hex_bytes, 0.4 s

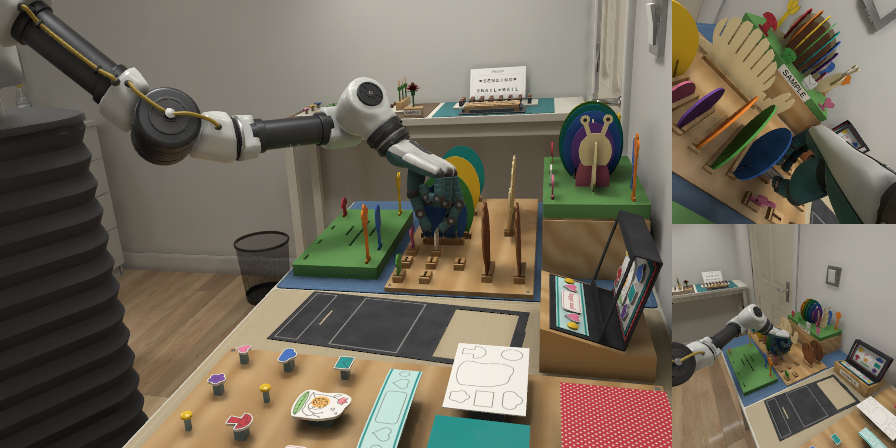R 132 329 958, -1 98 -21, 95 -5 -30, 13, tips 15 33 124, 24 61 126, 6 60 126, -10 40 66, -21 39 60. Base. Camera 383, -3 31 95, 100 9 0

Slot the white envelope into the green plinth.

81F7FC8A3800800800DDA800800800800800800800800800800800800800800800800800800
